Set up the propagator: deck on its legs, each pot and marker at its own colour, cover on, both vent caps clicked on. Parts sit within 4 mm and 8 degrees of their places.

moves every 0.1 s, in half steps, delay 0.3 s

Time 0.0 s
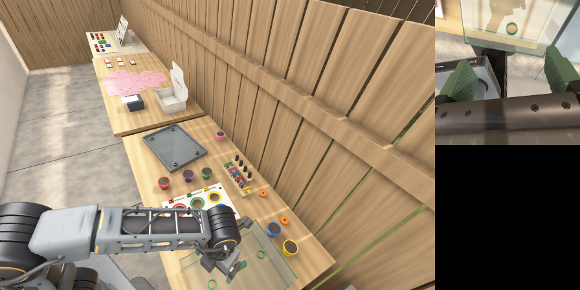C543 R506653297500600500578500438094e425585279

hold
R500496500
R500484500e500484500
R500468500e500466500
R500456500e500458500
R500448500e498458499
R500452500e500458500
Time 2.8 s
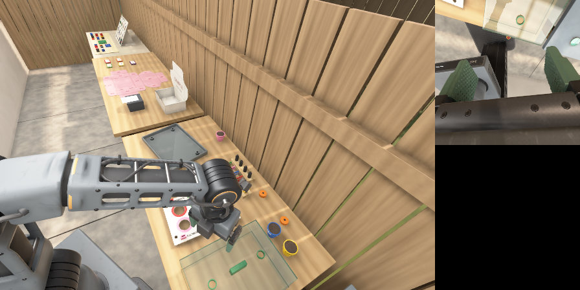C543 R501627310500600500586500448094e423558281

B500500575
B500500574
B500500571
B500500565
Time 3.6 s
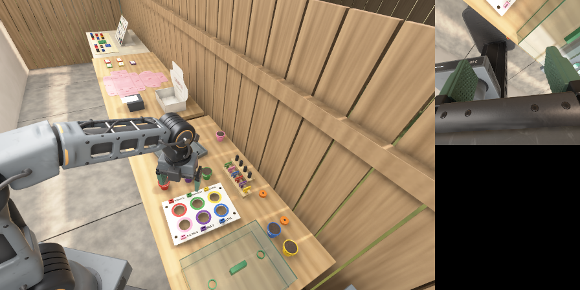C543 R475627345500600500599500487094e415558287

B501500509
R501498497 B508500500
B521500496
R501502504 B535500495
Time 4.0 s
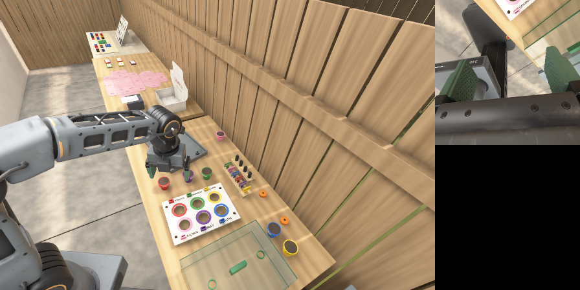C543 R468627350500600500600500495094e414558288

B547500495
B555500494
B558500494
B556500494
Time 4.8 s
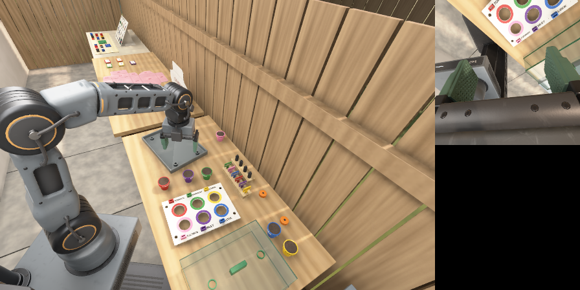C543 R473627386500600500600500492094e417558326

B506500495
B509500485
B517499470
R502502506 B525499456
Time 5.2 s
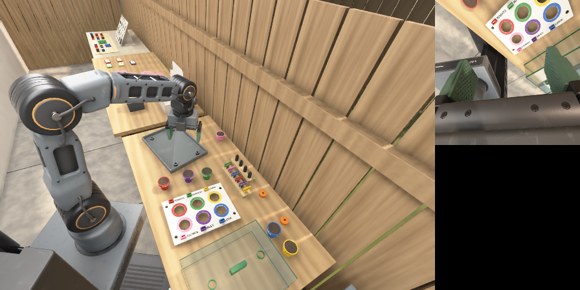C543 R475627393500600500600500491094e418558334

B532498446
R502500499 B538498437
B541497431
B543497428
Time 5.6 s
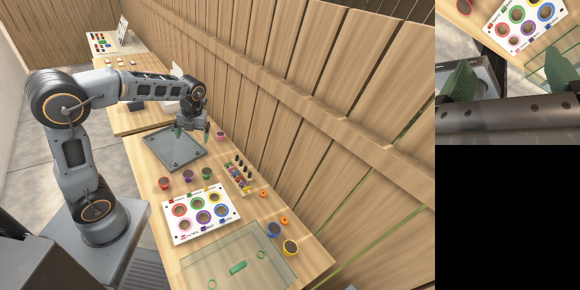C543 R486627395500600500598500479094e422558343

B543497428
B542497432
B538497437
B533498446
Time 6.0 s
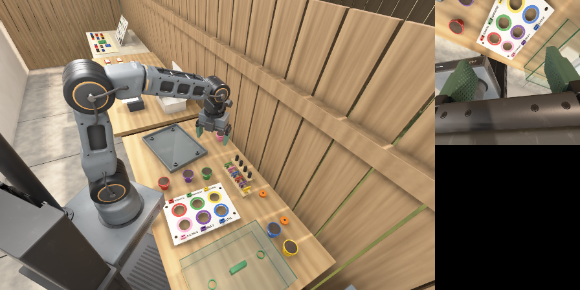C543 R506627395500600500591500458094e432558358

B527498457
B520499469
B511499482
hold
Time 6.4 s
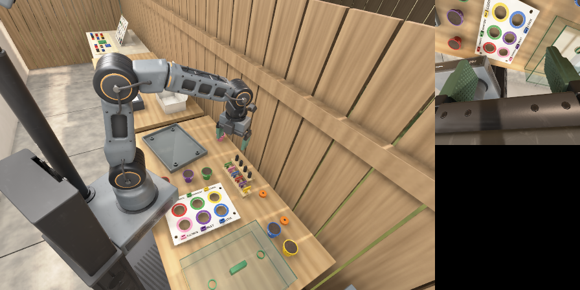C543 R522627391500600500582500443094e442558368

R497498500
hold
hold
hold
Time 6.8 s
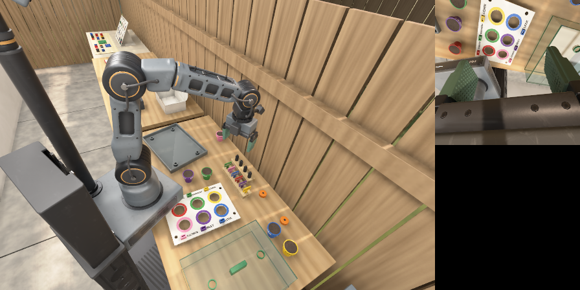C543 R524627391500600500581500441094e444558370

hold
B500500500 E497505
E486522
E473543
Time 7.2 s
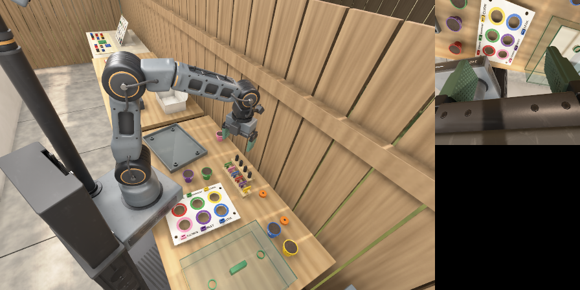C543 R524627391500600500581500441094e444558370

E468552
E475540
hold
hold
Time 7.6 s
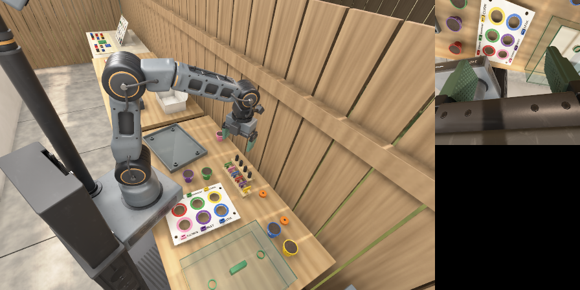C543 R524627391500600500581500441094e444558370

hold
hold
hold
hold
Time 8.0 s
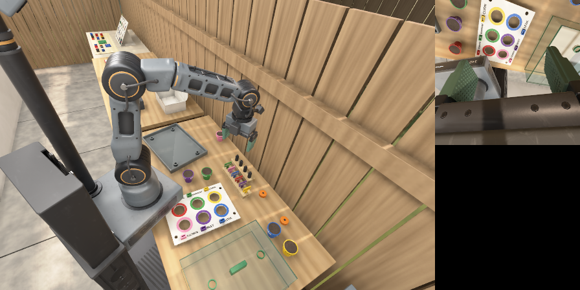C543 R524627391500600500581500441094e444558370

R510520511500490500460
R522544525500478500460
R536566538500466500460
R542582546500456500460
R546592551500452500460
R549596555500450500464
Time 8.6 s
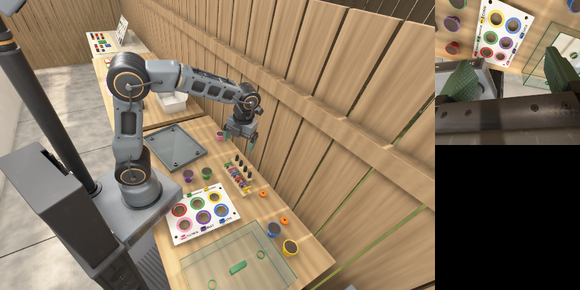C543 R528633394500600500587500450084e451560372

R549596555501450498500
R546596551501450498500
R545598550501452498500
R546600548501454498500
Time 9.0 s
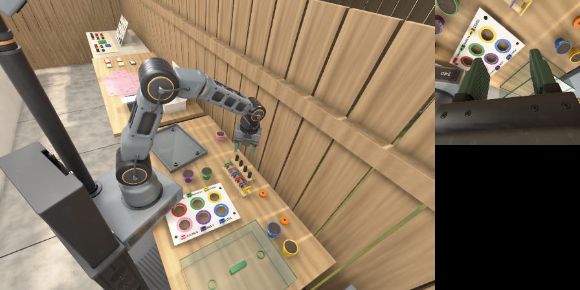C543 R537653406499600500599501485048e469567380

R542602546500458500500
R538606542500462500500
R532606533501468498500
R524602526501474498500
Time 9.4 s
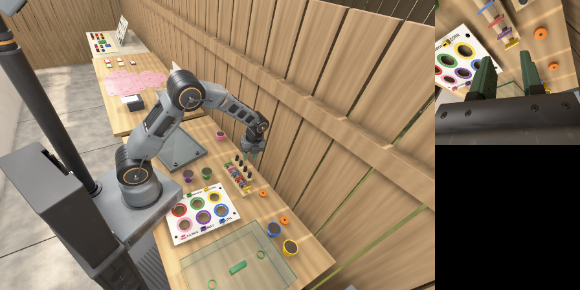C543 R547675417500600500598500520034e484580389

R514582515501484498500
R508558507
R502528501
R500508500
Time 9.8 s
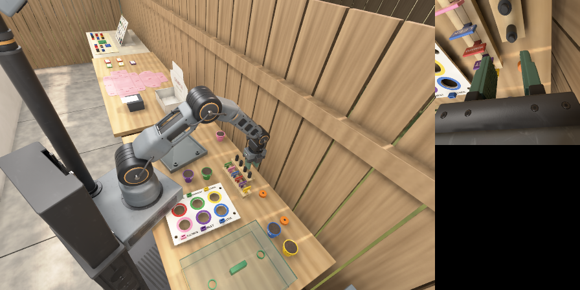C543 R553698424499600500591501541034e495595396

R500500500
hold
R500502500
R500520500
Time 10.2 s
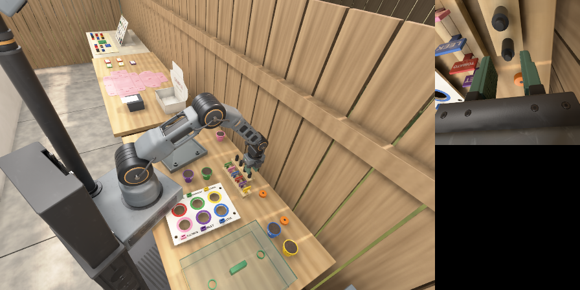C543 R554703424500600500591500542034e496598396

R500538500
R502546501
R502542501
R500526500
hold
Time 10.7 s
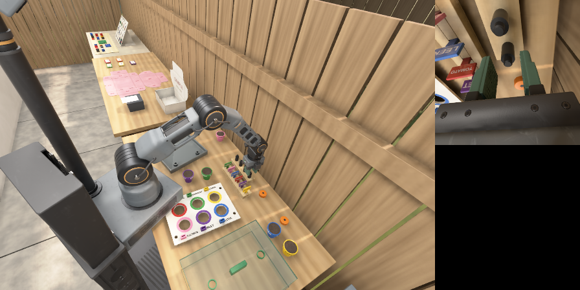C543 R554709424500600500591500542034e498602397

hold
hold
hold
R500500500500498500480
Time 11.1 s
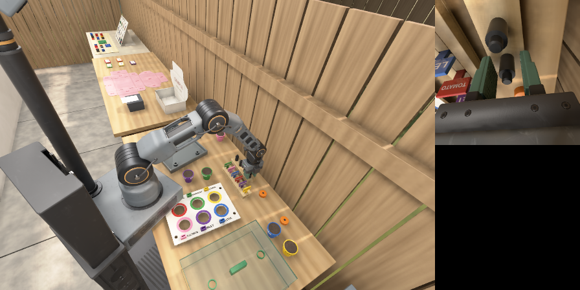C543 R554713424500600500591500542034e499604398

hold
hold
hold
hold
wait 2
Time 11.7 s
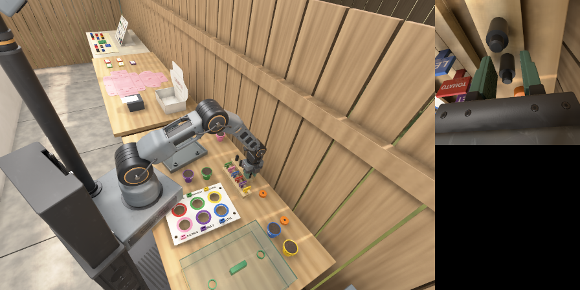C543 R554713424500600500590500543030e499604398

hold
R500484500
R500458500
R490430505
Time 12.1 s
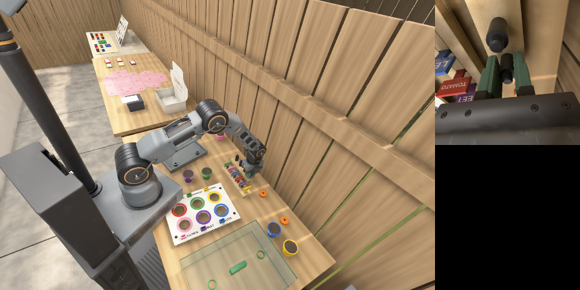C543 R554713424500600500590500543019e499604398

R473408514
R446410528
R417432541
R397460550
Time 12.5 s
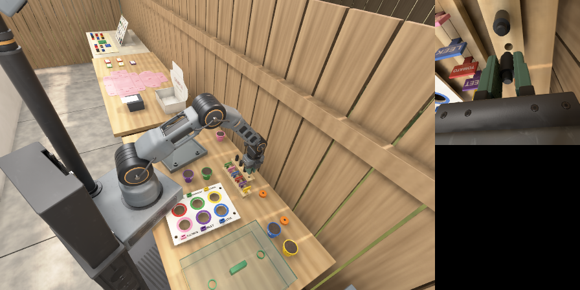C543 R551699426501600500590499543019e493594397

R389482557
R388498559
R386510558
R387516556
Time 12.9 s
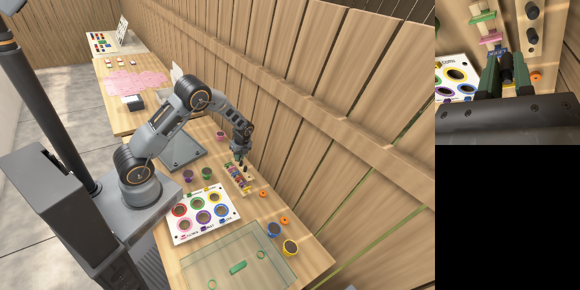C543 R530689436501600500590499543019e480581400

R387518556
R386516558502500501500
R386518558
R386518558
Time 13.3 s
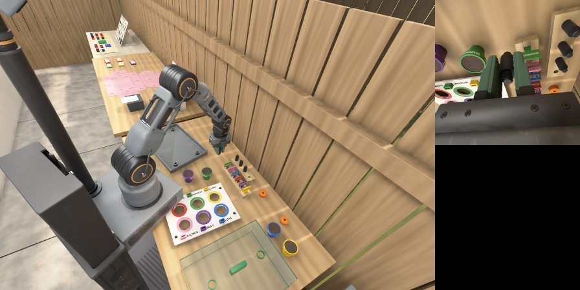C543 R505692447501600500590499543019e468577406

R388518559
R388518559
R386520558
R386520558
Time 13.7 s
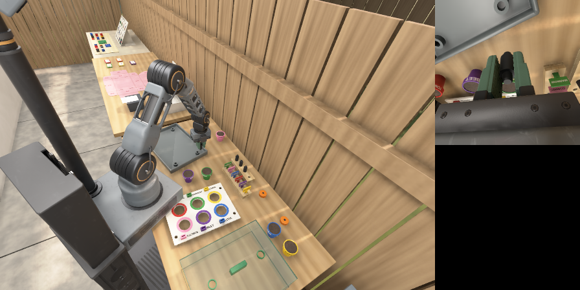C543 R480695459501600500590499543019e457577414

R386518558
R386518558
R386518558
R388518559
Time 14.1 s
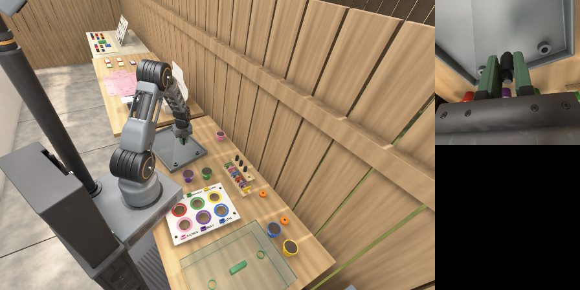C543 R455699471501600500590499543019e445581422

R387518560
R386520558
R389520557
R405516550
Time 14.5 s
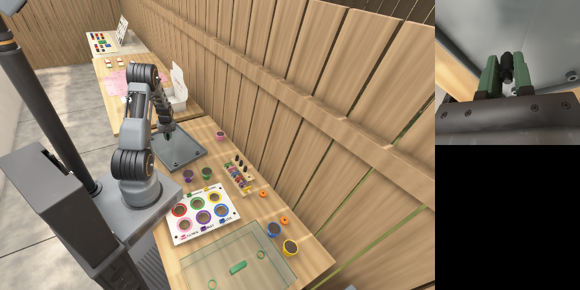C543 R430702483500600500590500543019e432588429

R429512537
R456508523
hold
hold
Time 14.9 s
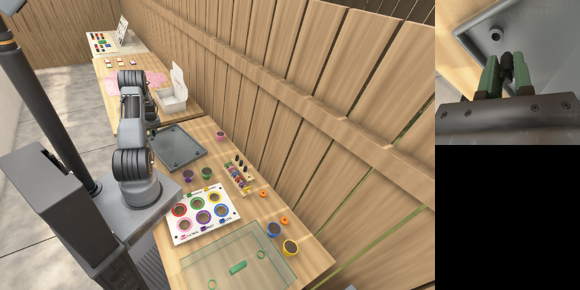C543 R410706493500600500590500543019e421596433

R500500500
R500500500500498500500
hold
hold
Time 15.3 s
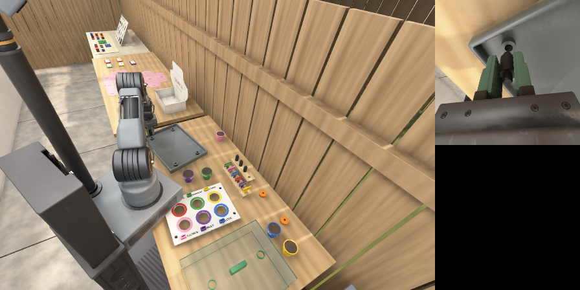C543 R407706494500600500590500543019e420598434

R502502501
R502506501
R503510502
R503510502
R502510501
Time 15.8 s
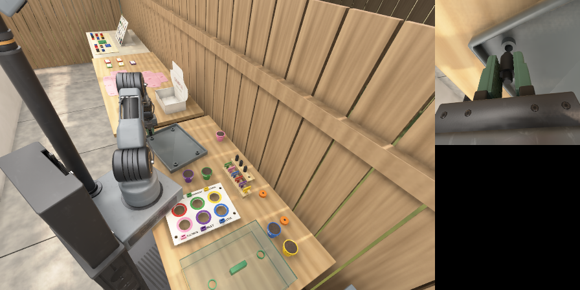C543 R407707494500600500590500544019e420598434

R500512500
R500512500
R500510500
R500510500
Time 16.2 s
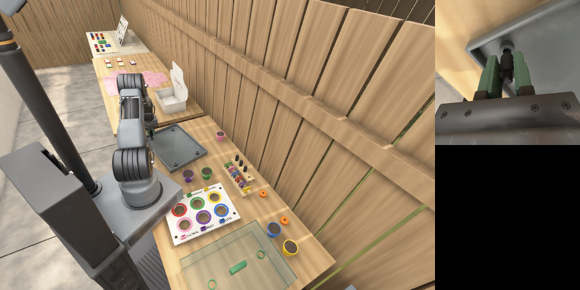C543 R408709495500600500590500544019e420600435

R500512500
R500510500
hold
hold
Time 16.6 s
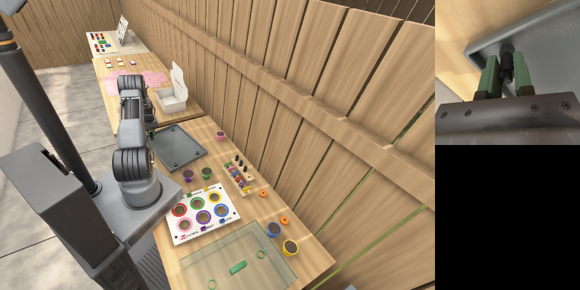C543 R408711495500600500590500544019e420602436

hold
R500500500500500500515
hold
hold
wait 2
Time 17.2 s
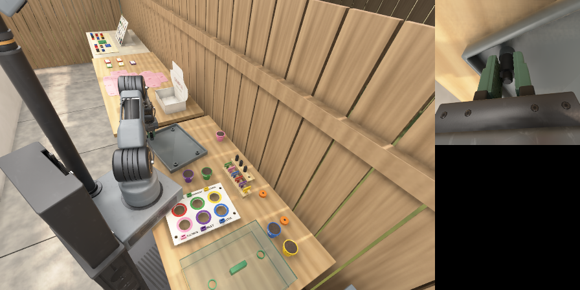C543 R408712495500600500590500544019e420602436

hold
R500486500
R500462500
R512442496
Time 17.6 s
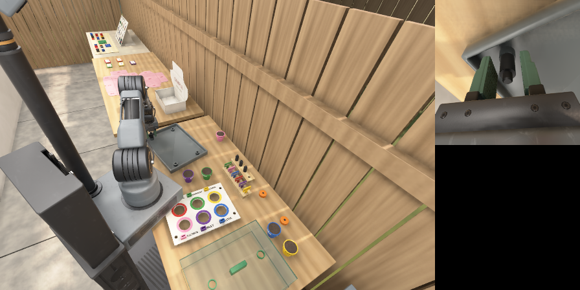C543 R408712495500600500590500544034e420602436

R533434487
R563442480
R595458471
R613476463
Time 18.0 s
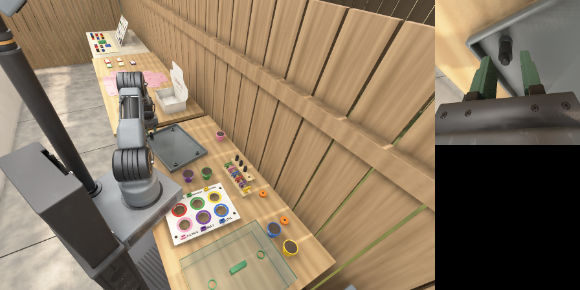C543 R411701494500600501590500544034e422594432

R620488460
R622496459
R621502461
R621506461
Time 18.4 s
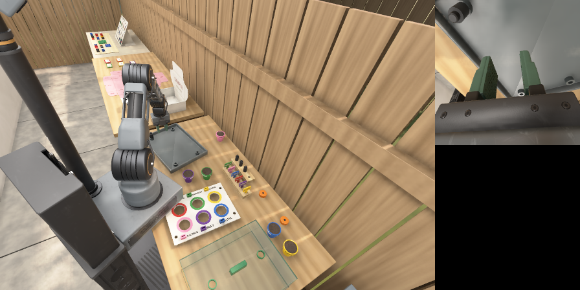C543 R434695487500600501590500544034e434585427

R621506461
R622506459
R621506461
R621506461
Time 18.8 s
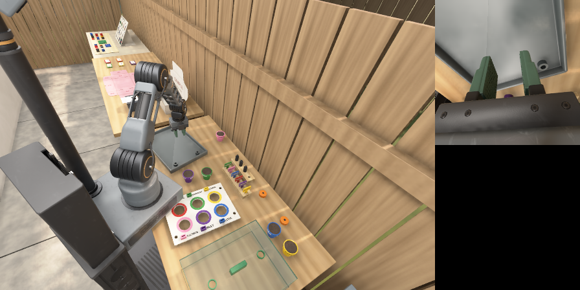C543 R461696478500600501590500544034e448583423

R621506461
R621506461
R623508462
R623508462
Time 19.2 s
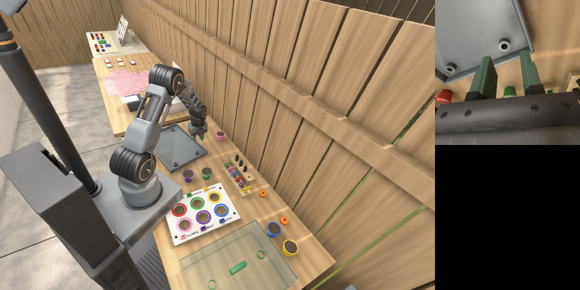C543 R488697470500600501590500544034e462584419

R622506459
R621508461
R618512463
R603518468
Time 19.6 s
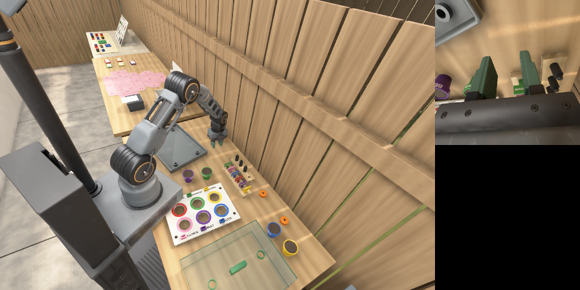C543 R515698462500600501590500544034e475590415

R574522477
R543522486
R516512496
hold
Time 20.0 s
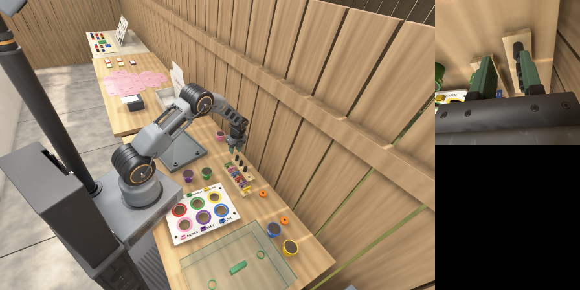C543 R537702455500600501590500544034e487599412

hold
hold
R500500500
R500502500
R500518500
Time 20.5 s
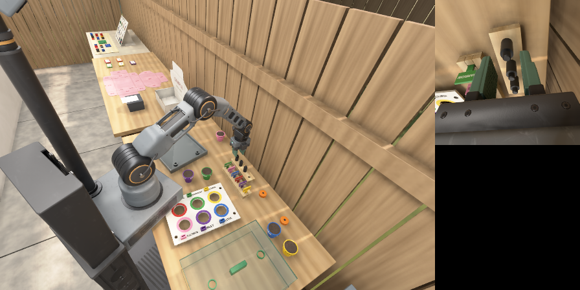C543 R539703455500600501590500544034e488601412

R500538500
R499546502
R499542502
R500526500
hold
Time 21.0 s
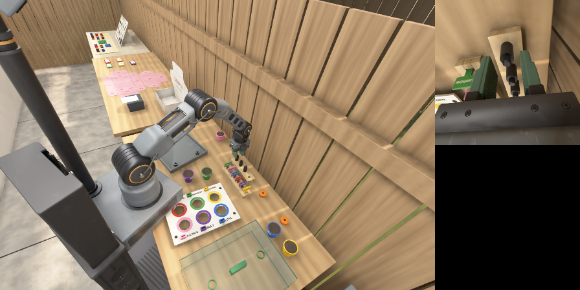C543 R539709455500600500590500544034e489605413

hold
hold
R500500500500500500480
hold
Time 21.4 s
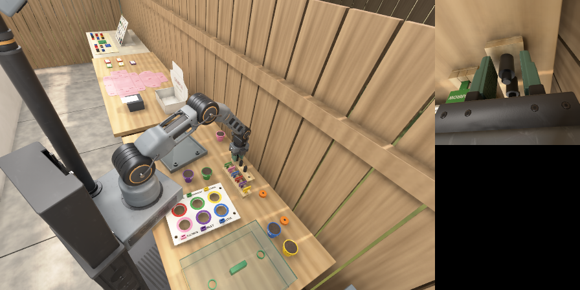C543 R539713455500600500590500544034e490607414

hold
hold
hold
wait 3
R500490500
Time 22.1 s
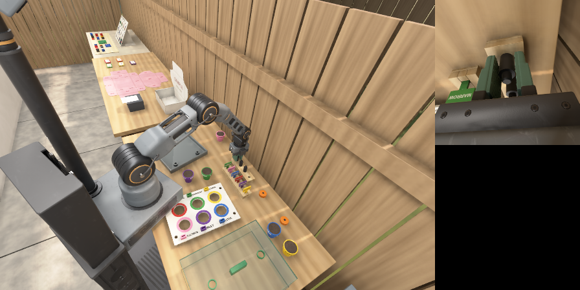C543 R539713455500600500590500544019e490607414

R500472500
R489460507
R469464521
R443474536
